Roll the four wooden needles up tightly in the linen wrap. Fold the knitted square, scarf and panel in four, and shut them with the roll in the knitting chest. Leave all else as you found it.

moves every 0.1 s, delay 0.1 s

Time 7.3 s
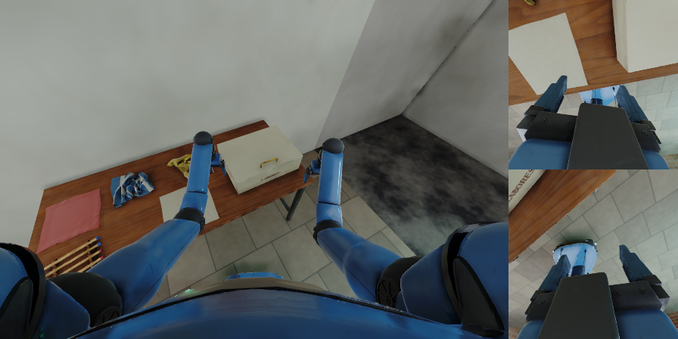C554 R576677362500600500600500504094e562643287 L450678372500600500600500504094e448636294

hold
B501500501
B503500503
L500500500 B506501507
B510502510
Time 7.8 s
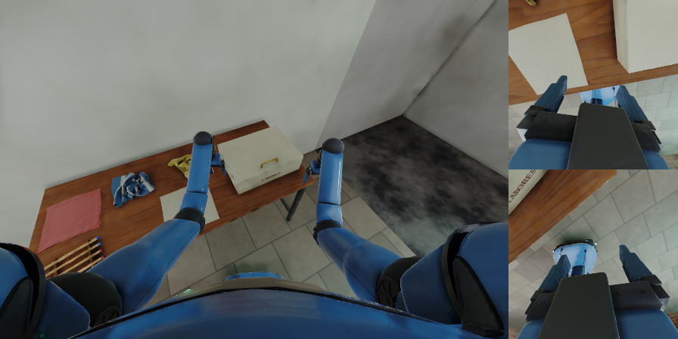C554 R576677362500600500600500504094e562643288 L449678373500600500600500504094e447636295

R499500501 B513502513
B516502516
B519503520
B521504522
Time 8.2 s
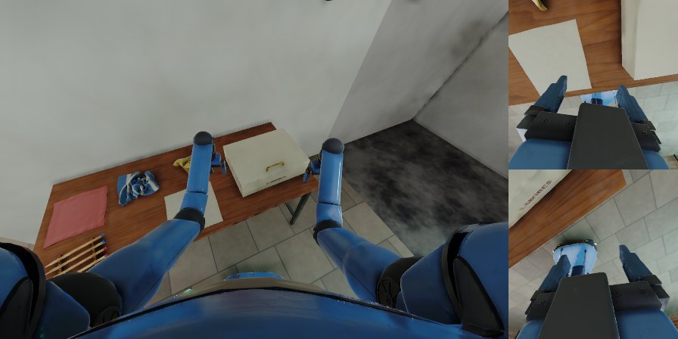C554 R576677362500600500600500504094e562643287 L450678372500600500600500504094e448636294

B523504524
B526504527
B528504529
B529505531
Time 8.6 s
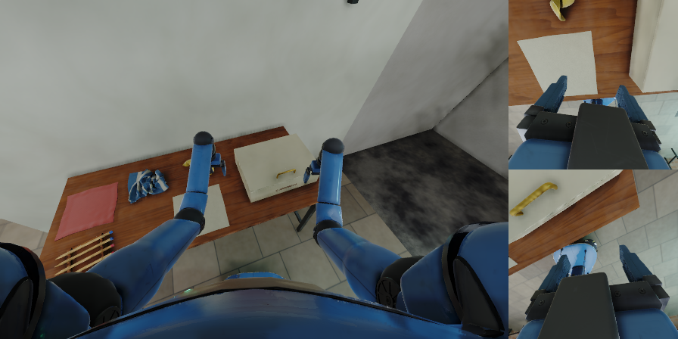C554 R576677362500600500600500504094e562643287 L450678373500600500600500504094e448636295

B530505532
B532505533
B533505534
B533506535
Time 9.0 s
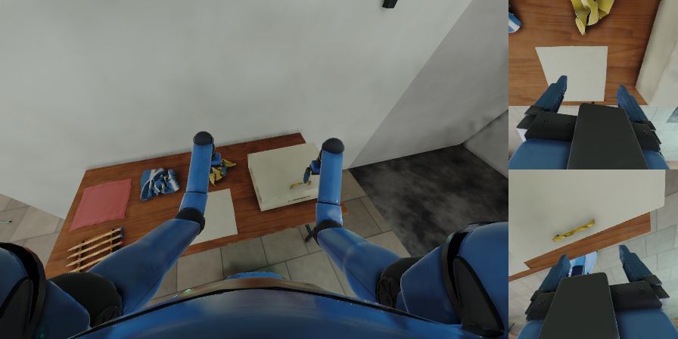C554 R576677362500600500600500504094e562643287 L450678372500600500600500504094e448636294

B533506535
B534506535
B534505535
B532505534
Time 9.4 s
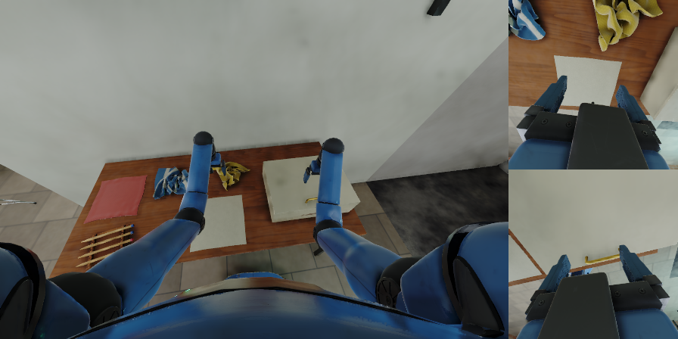C554 R576677362500600500600500504094e562643287 L450678372500600500600500504094e448636294

B531505533
B530505531
B528505530
B526505528
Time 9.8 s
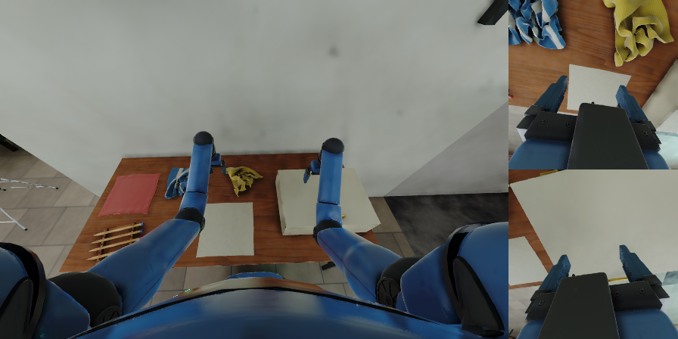C554 R576677361500600500600500504094e562643287 L450678372500600500600500504094e448636294

B525504525
B522503522
B519503520
B517502518
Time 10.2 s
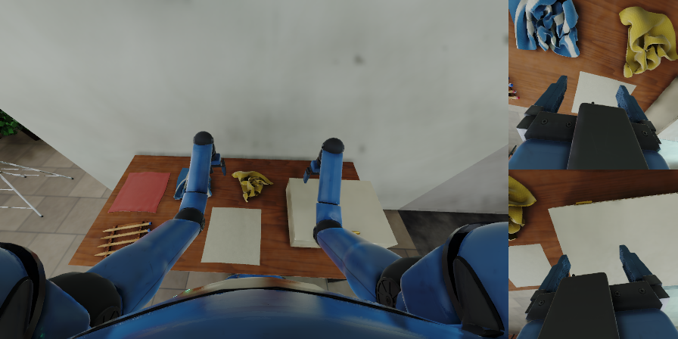C554 R576677361500600500600500504094e562643286 L450678372500600500600500504094e448636293

B514502515
B511502512
B508501508
B504500504
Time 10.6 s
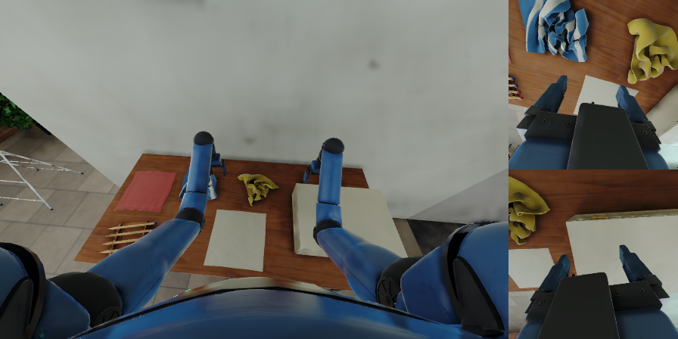C554 R576677361500600500600500504094e562643287 L450678372500600500600500504094e448636294

hold
hold
hold
hold
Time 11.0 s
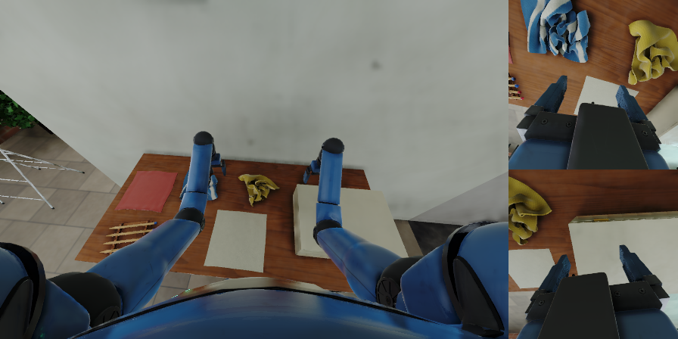C554 R576677362500600500600500504094e562643287 L450678372500600500600500504094e448636294

hold
hold
R501500498502502500500
R504500494505504500496
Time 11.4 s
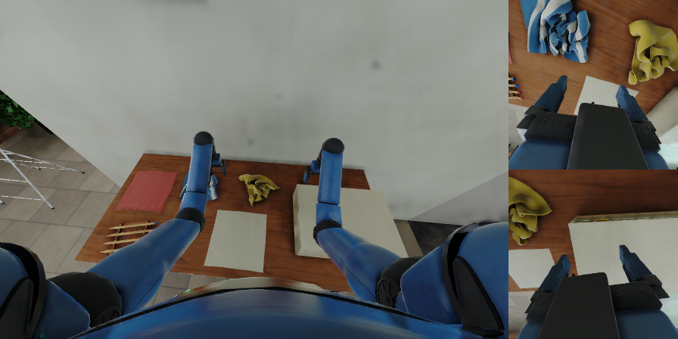C554 R576677361500600501600500503094e562644286 L450678372500600500600500504094e448636294

R506501491507506501500
R508502489509508501492
R509502487511510501500
R510502486512511501496
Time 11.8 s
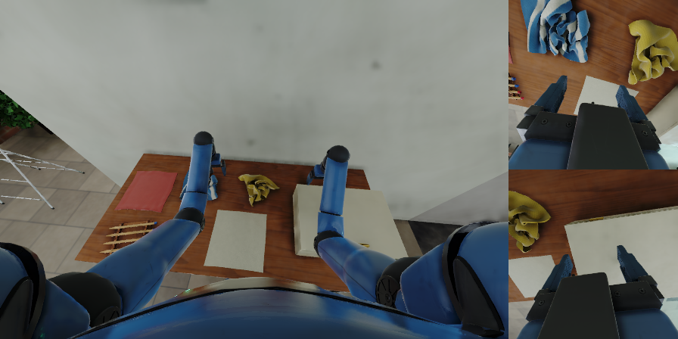C554 R579678357500599515600502491086e562648276 L450678372500600500600500504094e448636294

R511503485512512501500
R512503484511512502496
R513502482510512504500
R514502479509513506496
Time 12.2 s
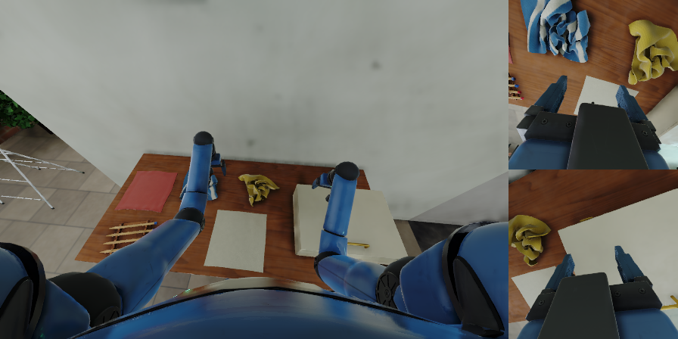C554 R585679350500595531596508474078e560652261 L450678372500600500600500504094e448636294

R514502477507513508500
R515502477505513509495
R515501477503513510500
R515502476502512511496
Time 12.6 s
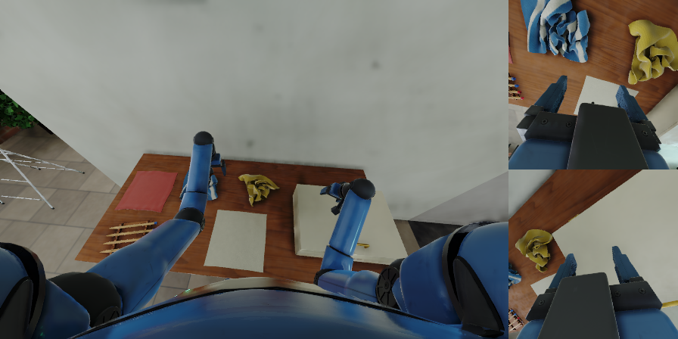C554 R591679340495592540587524457069e558654251 L450678372500600500600500504094e448636294

R515502475502512511500
R515502476502512511495
R515501476502512511500
R516501476501512511496
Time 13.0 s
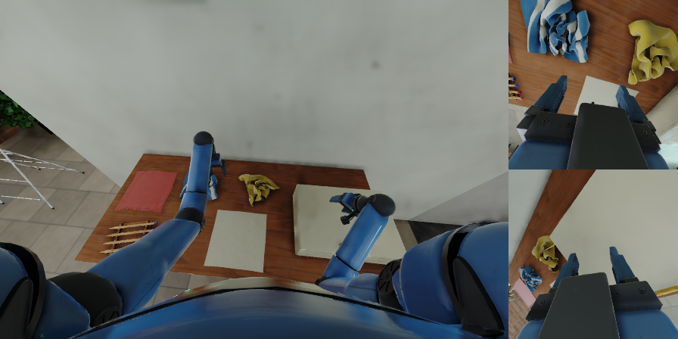C554 R598680329487589544572539443060e556654246 L450678372500600500600500504094e448636294

R516502475501512511500
R515502476502512512496
R515501476502512512500
R515502476501512511495
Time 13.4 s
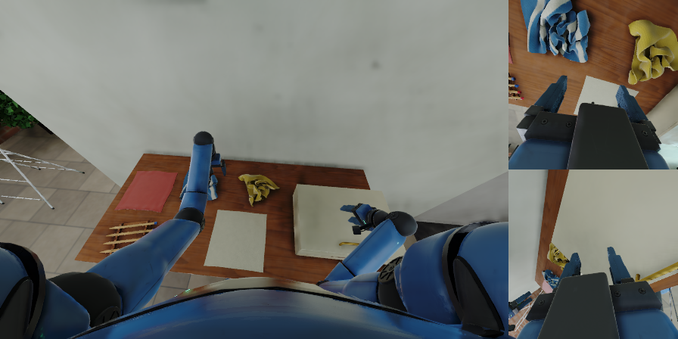C554 R605681318479584550552553433052e555654244 L450678372500600500600500504094e448636294

R514502475501512511500
R513503474501511511494
R511504473502511511500
R509505472502512511493
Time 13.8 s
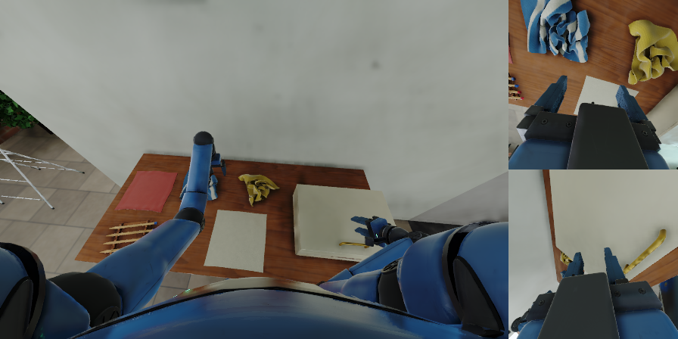C554 R610682308475580555533560427041e554654244 L450678372500600500600500504094e448636294

R506507471501512512500
R503508470501512512495
R501509470501511510500
R500509473501509509497
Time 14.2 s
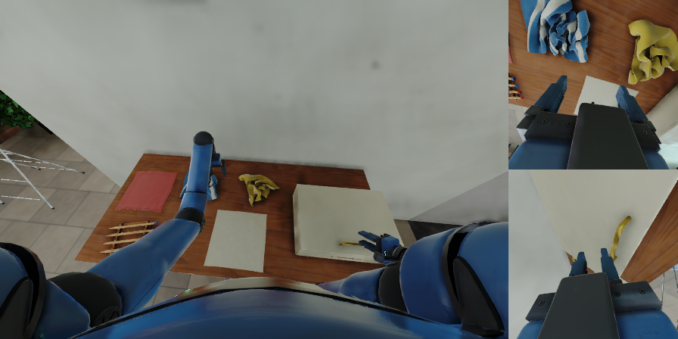C554 R612686294472573563505566425029e551654243 L450678372500600500600500504094e448636294

R500507479501507507500
R499505485500505505500
R499503492500503503500
hold
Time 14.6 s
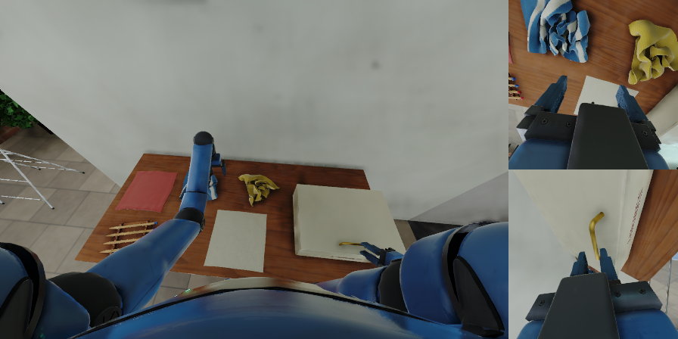C554 R612688287472570566493567426026e549654244 L450678372500600500600500504094e448636294

R500500500
hold
hold
R499502502
R498505504
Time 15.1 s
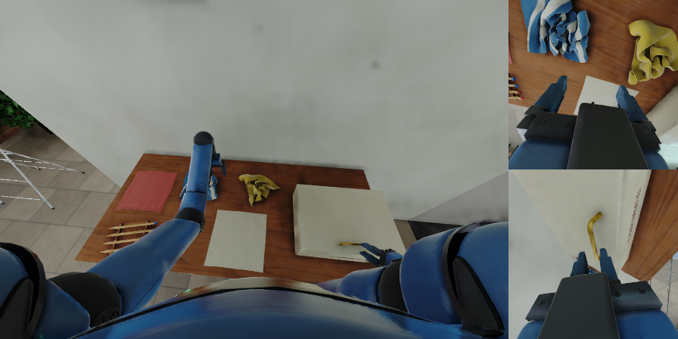C554 R612688287472570566493567426026e549654244 L450678372500600500600500504094e448636294

R497509507
R496511509
R495512510
R495511510499500499500
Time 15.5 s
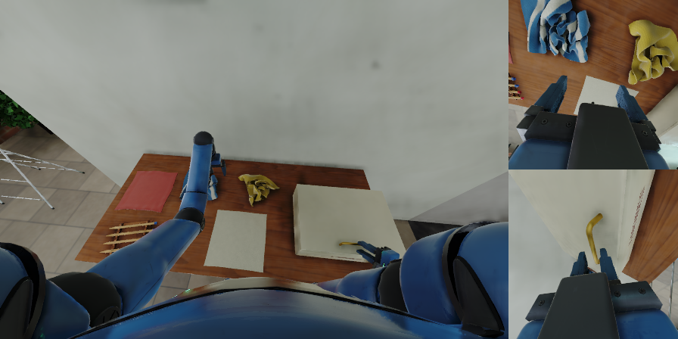C554 R611692290471570566493567426026e548654243 L450678372500600500600500504094e448636294

R496509508
R497506505
R499503502
hold
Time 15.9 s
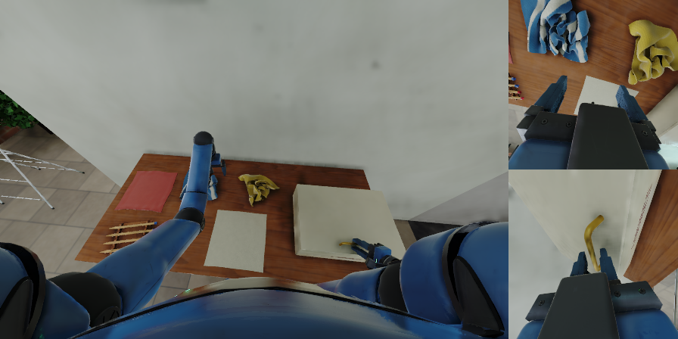C554 R609696293472571565494566425026e547654243 L450678372500600500600500504094e448636294

hold
R500500500500500500487
hold
hold
hold
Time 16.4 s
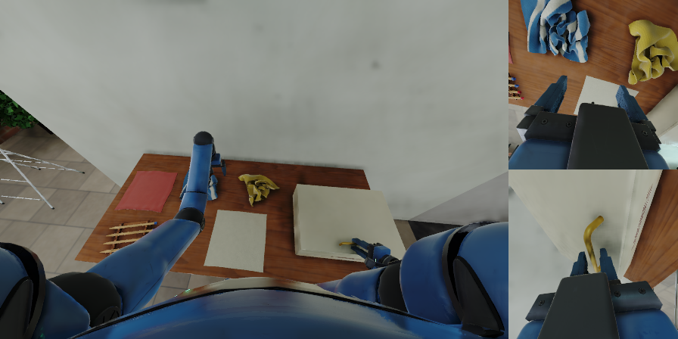C554 R609696294472571565494566425014e547654243 L450678372500600500600500504094e448636294

hold
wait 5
R500498500
R499496500501500500500
R499494500
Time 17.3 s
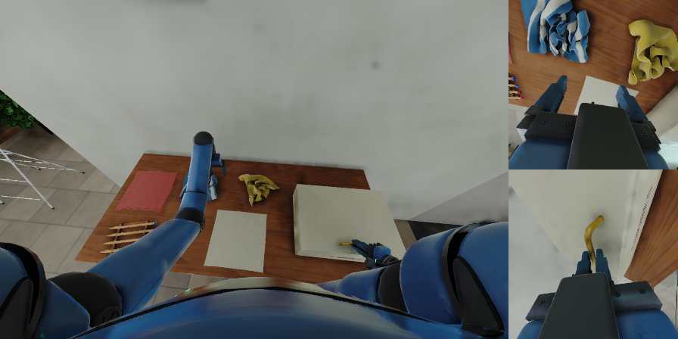C554 R609696294472570565494566426013e547654243 L450678372500600500600500504094e448636294

R499493501
R500492501
R500492501
R500492502
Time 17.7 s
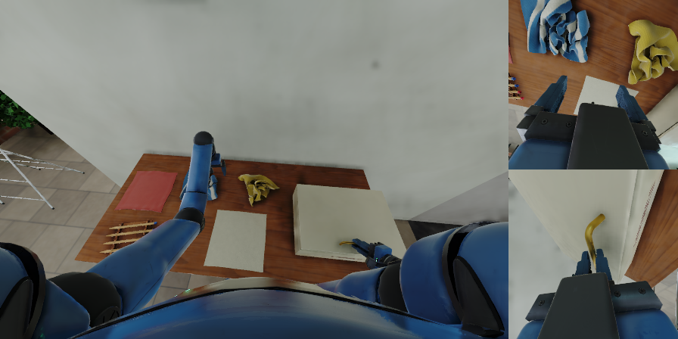C554 R609693294472570565493567426014e546654243 L450678372500600500600500504094e448636294

R500493502
R500493502
R500494502500500500500
hold
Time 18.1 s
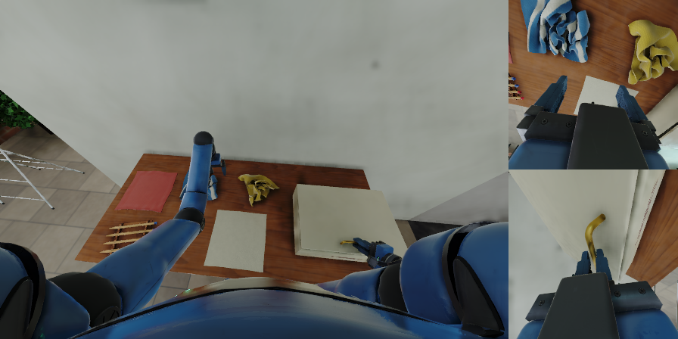C554 R609691294472570565493566425014e546654243 L450678372500600500600500504094e447636294

hold
R500497501
R500492503501499500500
R500487505
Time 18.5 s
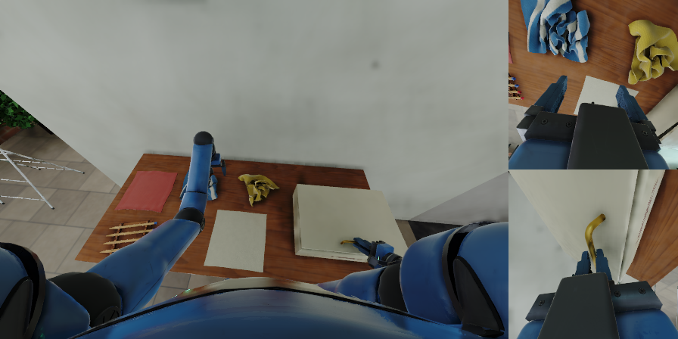C554 R609690294471570565493566425014e547654243 L450678372500600500600500504094e448636294

R500483506501500499500
R501480507500501498500
R501478509500503496500
R502476510500505494500
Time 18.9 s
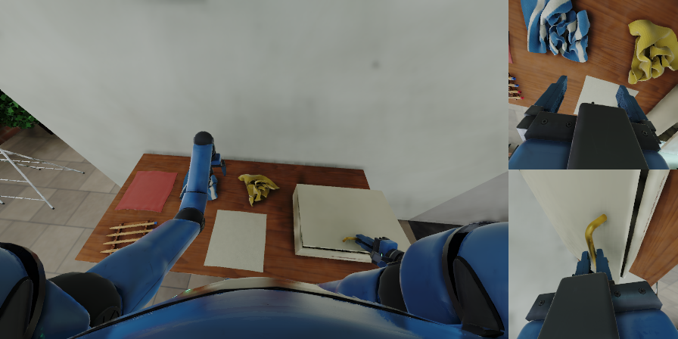C554 R609682297475572565493565425014e547654243 L450678373500600500600500504094e448636294

R502475511500506493500
R502476512499506493500
R503476512499506493500
R503476513500505493500
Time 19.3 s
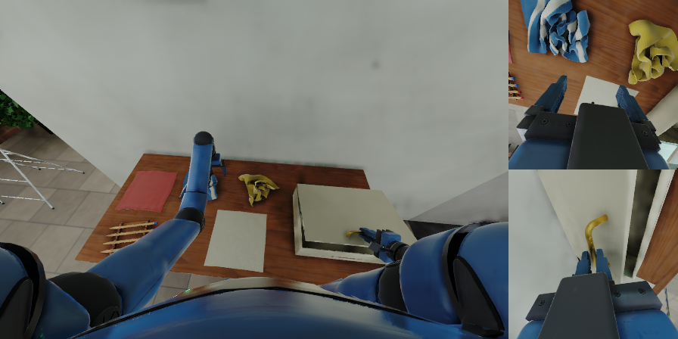C554 R610673301488575564493564424014e544654241 L450678372500600500600500504094e448636294

R503476514500505493500
R503477514500506493500
R504477515500506493500
R504477515500505493500
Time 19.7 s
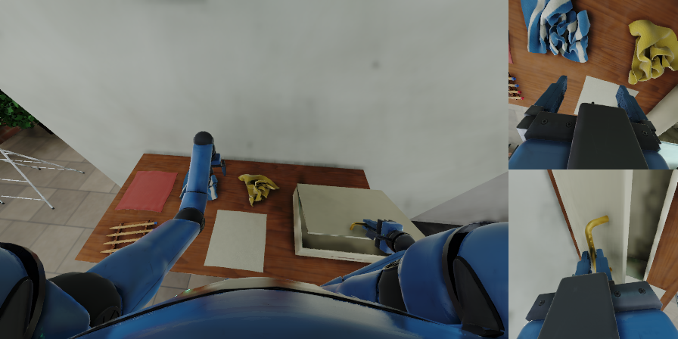C554 R611664305499577564493564423014e545654240 L450678372500600500600500504094e448636294

R504478516499505492500
R504478517499506492500
R504478517500506493500
R504480517500505493500
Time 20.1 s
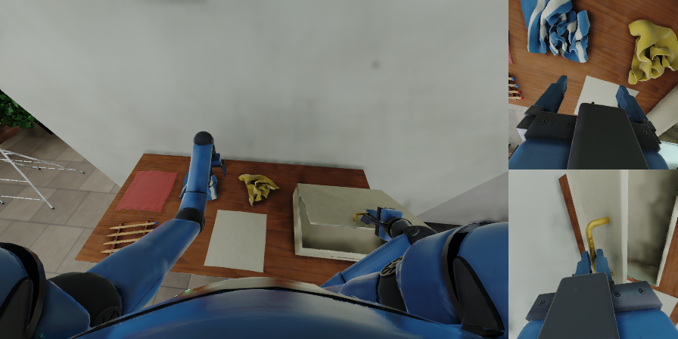C554 R612655313514578561493562422014e549654240 L450678372500600500600500504094e448636294

R504480518499505492500
R504481518499505492500
R503483517500505493500
R503485515500504494500
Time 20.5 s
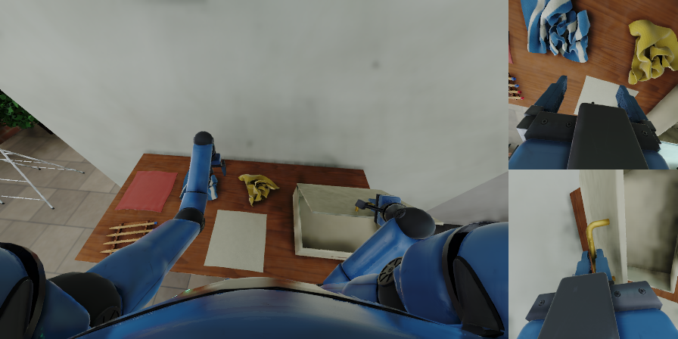C554 R613648319526577558493562422014e553654243 L450678372500600500600500504094e448636294

R502487513499503495500
R502490511500503496500
hold
R500497502
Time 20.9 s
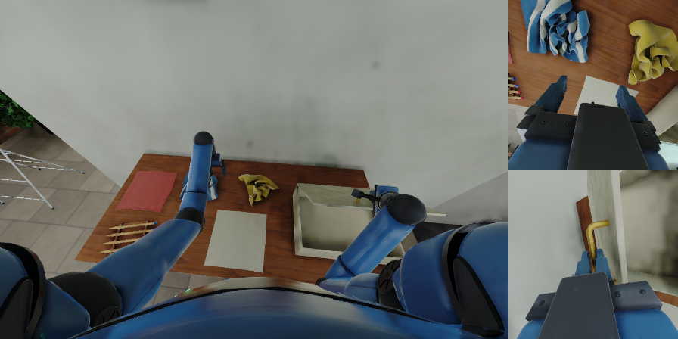C554 R614644324534576556493561421014e557654247 L450678372500600500600500504094e448636294

hold
hold
R501497505499501498500
R502494509498502496500
R503492513499503495500
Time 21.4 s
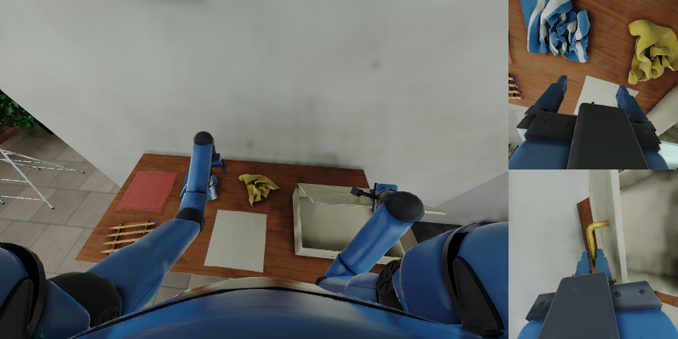C554 R614643326537576554493560421014e558654249 L450678373500600500600500504094e448636294

R503490516499504495500
R504488519499504494500
R504488521498504493500
R504488522496505493500
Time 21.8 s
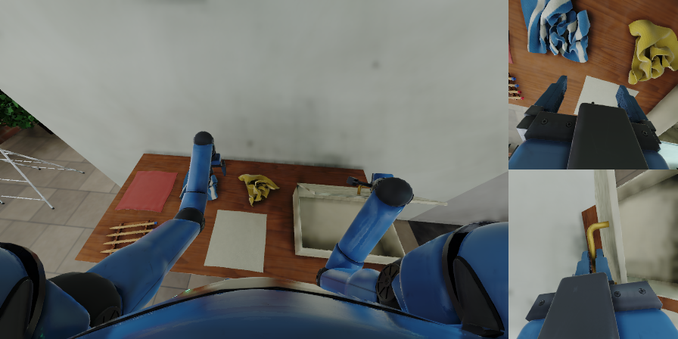C554 R616638334546573550493559420014e561653257 L450678372500600500600500504094e448636294

R504489523493505493500
R503489523491504493500
R503490523491504493500
R503491523491503494500
